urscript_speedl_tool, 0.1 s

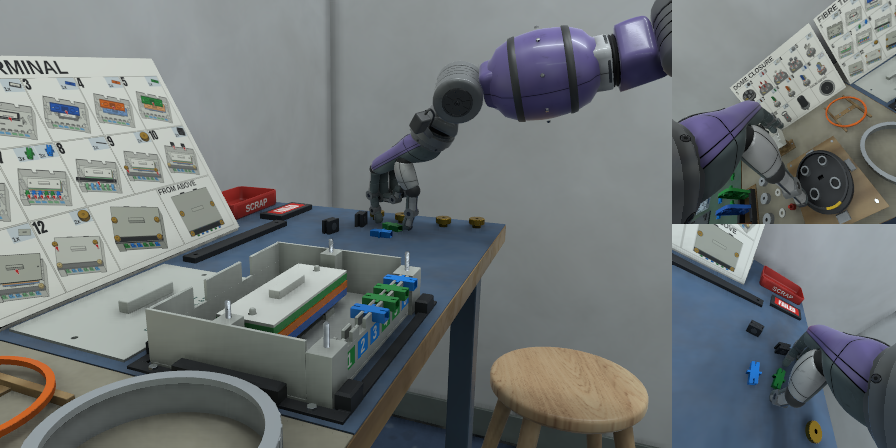R 87 225 900, 0 100 0, -69 0 72, 27, tips 15 18 125, 15 77 126, 7 43 74, -10 40 66. L -212 -10 151, 0 100 0, 91 0 -42, 96, tips 15 12 123, 21 -106 124, 4 -106 125, -13 -107 122. Base. Camera 245, 0 25 97, 100 1 0

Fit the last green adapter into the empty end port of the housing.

speedl(in_tool([0.001, -0.001, 0.017, 0.00, 0.00, 0.00]), a=5) # right
rq_move(183) # right
set_thumb([0.000, 0.000, 0.000]) # right
set_index([0.000, 0.000, 0.000]) # right
set_middle([0.000, 0.000, 0.000]) # right
set_ring([0.000, 0.000, 0.000]) # right
speedl(in_tool([0.000, 0.000, 0.000, 0.00, 0.00, 0.00]), a=5) # left
rq_move(0) # left
set_thumb([0.000, 0.000, 0.000]) # left
set_index([0.000, 0.000, 0.000]) # left
set_middle([0.000, 0.000, 0.000]) # left
set_ring([0.000, 0.000, 0.000]) # left
set_base([0.000, 0.000, 0.00])
